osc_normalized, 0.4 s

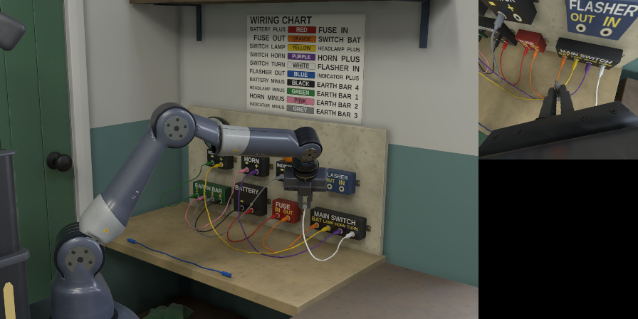R 623 -246 942, 45 30 -84, 55 -83 0, 11. Base. Camera -749 -1180 1432, 74 63 -22, 65 -76 0

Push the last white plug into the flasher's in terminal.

[0.167, -0.152, 0.139, -0.001, 0.000, -0.461, 0.99, 0.000, 0.000, 0.000]
